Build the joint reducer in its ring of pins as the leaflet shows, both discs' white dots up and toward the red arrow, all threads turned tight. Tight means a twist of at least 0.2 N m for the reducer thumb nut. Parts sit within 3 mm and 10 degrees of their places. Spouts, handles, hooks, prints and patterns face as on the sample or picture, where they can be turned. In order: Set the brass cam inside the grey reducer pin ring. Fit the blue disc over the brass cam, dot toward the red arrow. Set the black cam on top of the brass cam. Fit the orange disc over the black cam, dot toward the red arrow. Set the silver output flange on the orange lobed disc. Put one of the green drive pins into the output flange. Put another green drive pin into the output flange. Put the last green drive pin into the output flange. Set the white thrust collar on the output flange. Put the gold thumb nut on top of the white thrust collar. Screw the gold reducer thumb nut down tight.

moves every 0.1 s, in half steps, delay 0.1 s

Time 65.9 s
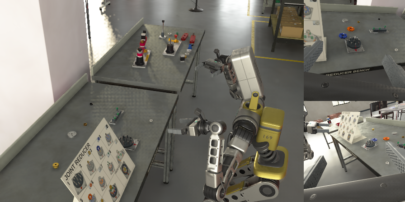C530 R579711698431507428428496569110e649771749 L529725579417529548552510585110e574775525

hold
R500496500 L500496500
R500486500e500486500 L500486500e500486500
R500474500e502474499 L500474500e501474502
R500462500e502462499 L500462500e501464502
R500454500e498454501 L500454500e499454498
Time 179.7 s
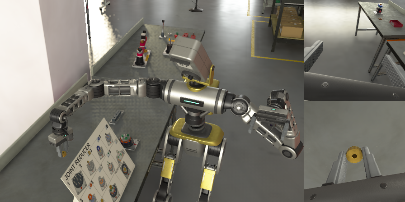C530 R398760567499600500447500415028e430704632 L610687508454529416414510550110e663737554

R513490498
hold
R500500500
hold
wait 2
B496500495
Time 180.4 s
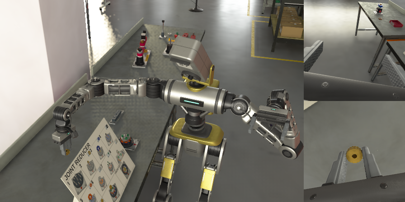C530 R401757567499600500452500412028e430703633 L610687508454529416414510550110e663737554

B487500482
R499498503 L499498503 B474501465
R499498506 B462502450
R500498507 L500498503 B454502440
R501498504 B452502436
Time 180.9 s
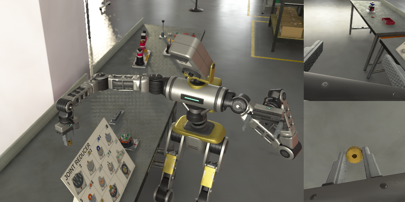C530 R400757591499600500444500417028e436704654 L603687513446529421419510558110e660737554

B455503440
B462502450
B474501464
R500500494 B487501482
L500502497
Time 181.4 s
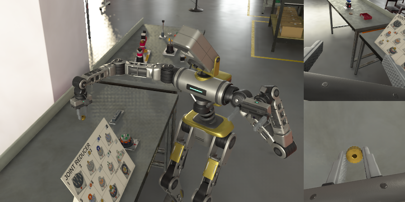C530 R408757645499600499429499430028e455704699 L590686527432529433433510573110e654737555

R501500493
hold
hold
R499500502
hold
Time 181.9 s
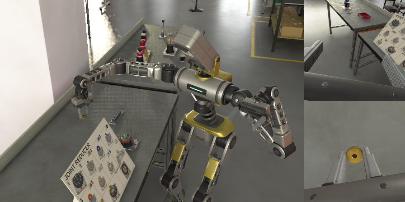C530 R408757645499600500428500430028e456704700 L590686527431529434433510574110e654737555

hold
R511500496500494500500
R520500491500486500500
R532500485500476500500
R541502481500470500500
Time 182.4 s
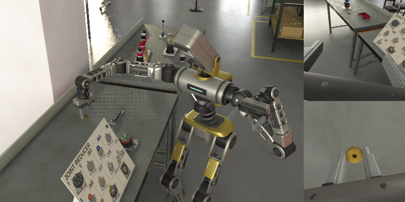C530 R411757644499600500433499426028e456704701 L590686527431529434433510574110e654737555

R547502479500466500500
R550502479501464498500
R550502479501464498500
R549502477498464499500
R549500477498464499500
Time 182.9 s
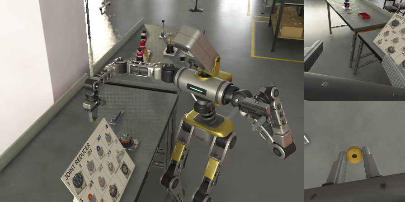C530 R424758638499600500461500408028e457704703 L590687527431529434433510574110e654737555

R550500479500464500500
R550502479500464500500
R549502477501464498500
R549502477501464498500
R549502477500462500500
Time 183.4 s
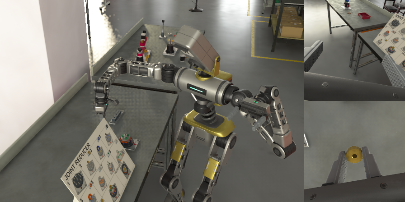C530 R438758632500600500495500400028e457704702 L590686527431529434433510574110e654737555

R547502479500462500500
R547502479500464500500
R547502479500464500500
R546502478498464499500e494494485
R546502478500464497500
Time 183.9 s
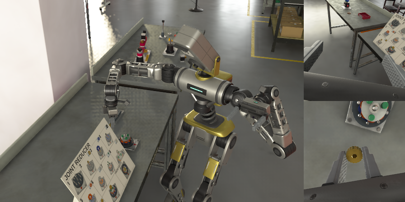C530 R451759627499600500529500404028e456705699 L590686527431529434433510574110e654737555

R547504479501464498500
R547506479500464500500
R546506478500464500500
R542506480500466500500
R538508482500470500500
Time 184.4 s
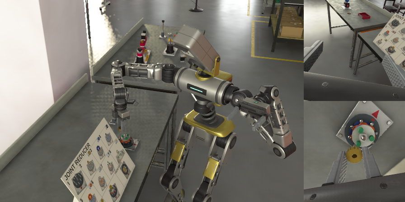C530 R463760621500600500560500420028e454705693 L590686527431529434433510574110e654737555

R526514487500480500500
R513518493500488500500
R504512498
hold
R500500500
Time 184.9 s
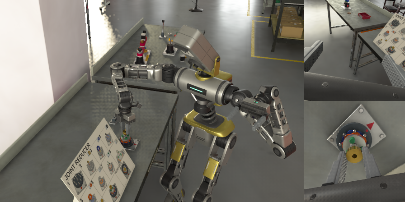C530 R468763618500600500570500429028e454706689 L590686527431529434433510574110e654737555

hold
hold
hold
hold
R498500499
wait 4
R500500503
R500504503
R502508501
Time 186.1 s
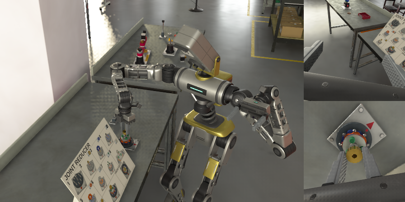C530 R468764618500600500570500429028e454706689 L590687527431529434433510574110e654737555

R500510500
R500512500
R500510500
R500500500
hold
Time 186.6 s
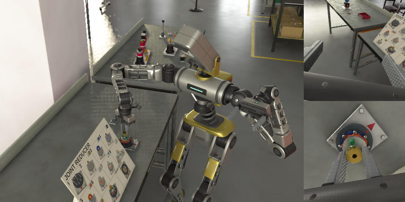C530 R468766618500600500570500429028e454707689 L590687527431529434433510574110e654737555

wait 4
R498500499500546500500
R498500499500592500500
R498500499500610500500
R498500499500612500500
R498500499500612500500
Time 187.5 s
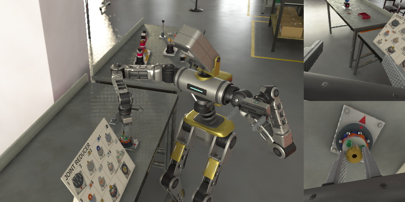C530 R468766618500600500523500403028e454708689 L590686527431529434433510574110e654737555

R498500499500610500500e499494502
R499500502500610500500
R499500502500612500500
R499500502500612500500
R499500502500612500500
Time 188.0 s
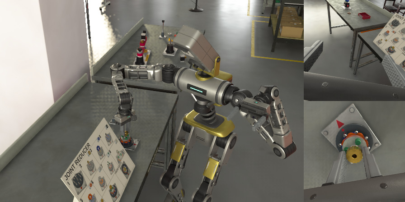C530 R468766618500600500428500431028e454708689 L590687527431529434433510574110e654737555

R499500502498612499500
R499500502498612499500
R499500502500612500500e500498500
R500500500501612498500
R500500500501612498500
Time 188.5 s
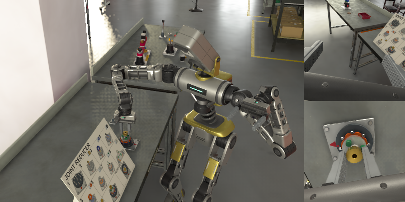C530 R468766618500600500404500528028e454709689 L590686527431529434433510574110e654737555

R502500501500610500500
R502500501498610499500
R502500501498612499500e500498503
R500500500498612499500
R500500500498612499500
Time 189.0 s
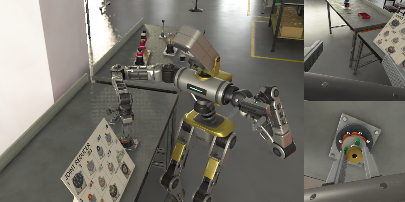C530 R468766618500600500476500597028e454709689 L590687527431529434433510574110e654737555

R500500500498612499500
R500500500498610499500e500498503
R500500500498610499500
R500500500498604499500
R501500498498566499500
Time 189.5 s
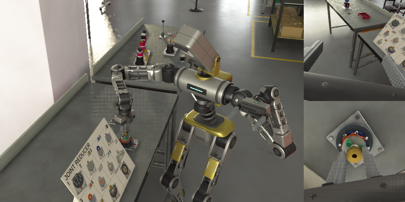C530 R468766618500600500571500570028e454709689 L590686527431529434433510574110e654737555

hold
R500500500500504500500
hold
hold
R500500500500500500510
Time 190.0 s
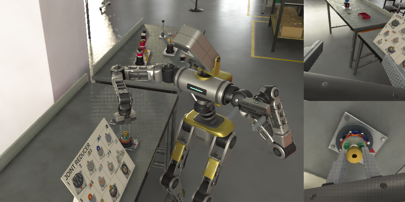C530 R468766618500600500589500546028e454710689 L590686527431529434433510574110e654737555

R501500498500500500507
hold
R500500500
R499500502500492500500
R499500502500454500500
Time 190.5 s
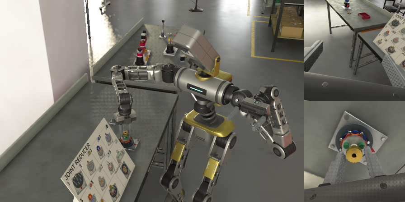C530 R468766618500600500589500546035e454710689 L590687527431529434433510574110e654737555

R500500500500412500500
R500500500500392500500e500496497
R500500500499388502500
R500500500499388502500
R500500500500388500500
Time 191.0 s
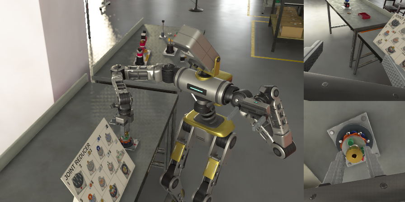C530 R468766618500600500533500595035e454709689 L590687527431529434433510574110e654737555

R501500498500390500500e499492494
R501500498500390500500
R500500500500388500500
R499500502500388500500
R500500500499388502500
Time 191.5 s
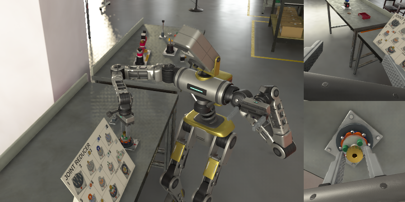C530 R468766618500600500435500576035e454709689 L590686527431529434433510574110e654737555

R500500500499388502500
R500500500500388500500
R500500500500390500500e500492497
R500500500500390500500
R500500500500388500500
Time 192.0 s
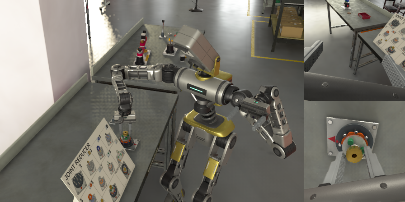C530 R468766618500600500402500482035e454708689 L590686527431529434433510574110e654737555

R500500500500388500500
R500500500500388500500
R500500500500388500500
R500500500500388500500e500494497
R500500500500390500500
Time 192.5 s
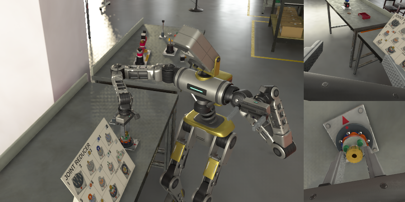C530 R468766618500600500467500406035e454708689 L590686527431529434433510574110e654737555

R500500500499390502500
R500500500499388502500
R500500500500388500500
R500500500502388501500
R500500500500388500500e500494497
